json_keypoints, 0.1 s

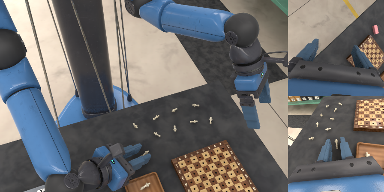R 435 132 20, -44 76 -49, 86 50 0, 27. L 397 444 91, 42 30 -85, 74 -65 13, 94. Camera 760 85 696, -60 10 -79, 16 99 0
{"right": {"points": [487.6, 40.8, 77.9, 414.8, 119.9, 19.7, 455.0, 143.3, 19.8]}, "left": {"points": [346.5, 407.2, 193.1, 439.4, 406.3, 98.2, 354.5, 480.9, 82.9]}}

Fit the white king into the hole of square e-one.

{"right": {"points": [487.4, 40.7, 74.8, 414.7, 119.7, 16.3, 454.9, 143.1, 16.4]}, "left": {"points": [346.5, 407.0, 193.2, 439.4, 406.1, 98.3, 354.6, 480.7, 83.0]}}
